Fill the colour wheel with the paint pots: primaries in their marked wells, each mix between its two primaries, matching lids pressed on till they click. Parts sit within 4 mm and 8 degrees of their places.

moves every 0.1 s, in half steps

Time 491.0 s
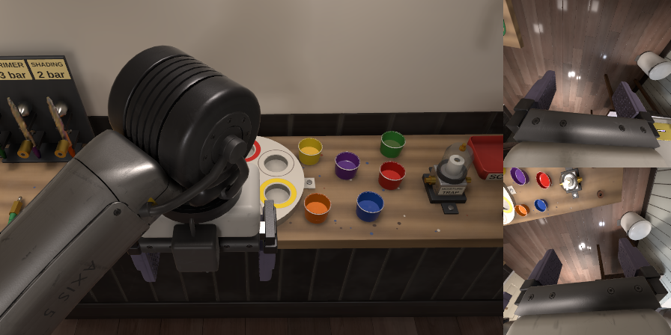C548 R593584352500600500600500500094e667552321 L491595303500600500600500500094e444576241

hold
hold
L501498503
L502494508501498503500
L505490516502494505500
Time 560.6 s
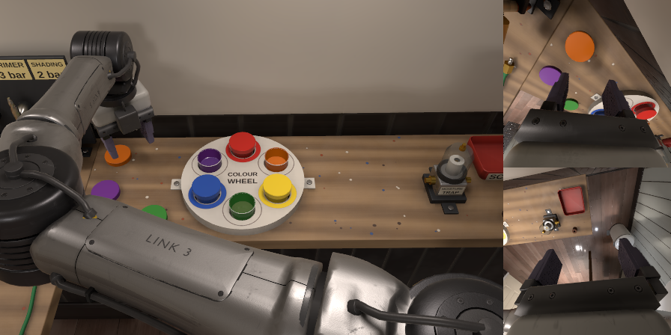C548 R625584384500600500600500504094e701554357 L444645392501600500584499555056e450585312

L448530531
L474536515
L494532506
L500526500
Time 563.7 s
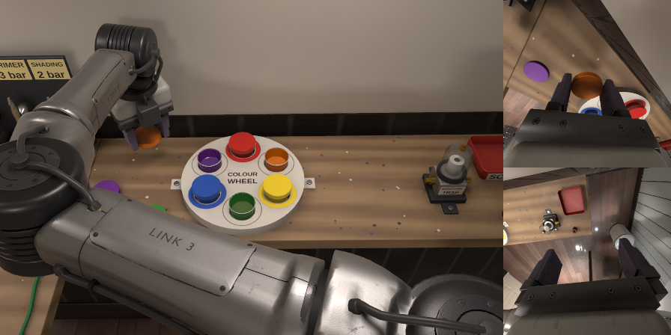C548 R626584384500600500600500504094e701554357 L456643394498600503584500555048e450585313

L611500484503500502500e496494495
L613500485503500502500e501492506
L613500485504500500500e507496511
L613502485503500502500e509498520
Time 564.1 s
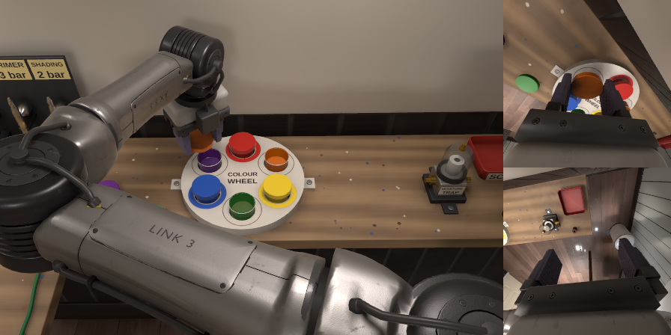C548 R625584384500600500600500504094e701554357 L479643391496600506584500555048e451584313

L611502484503500502500e514496527
L613500485
L608502485502500501500
L601504485503500502500
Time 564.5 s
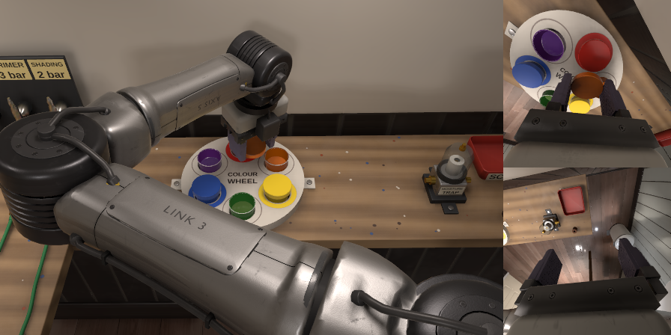C548 R625584384500600500600500504094e701554357 L502643387494599508584501555048e454583320

L577510489
L551514494
L522514499
L505512503
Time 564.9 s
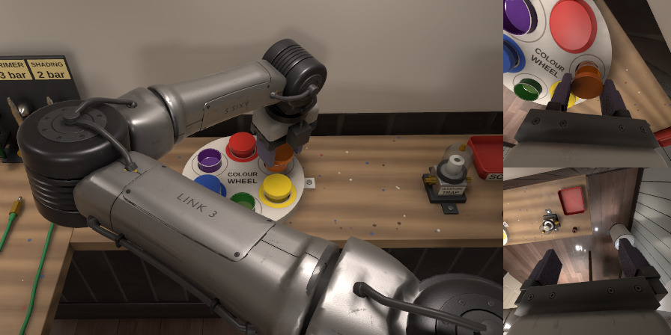C548 R625584384500600500600500504094e701554357 L512646386493599509584501555048e457584326

L497510505
hold
L499502502
hold
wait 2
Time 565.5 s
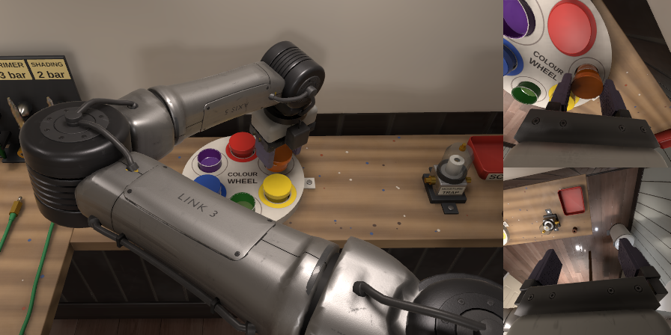C548 R625584384500600500600500504094e701554357 L511647387494599509584500555048e458585326

L497508505
L496516507
L497518505
L499512502500500500506
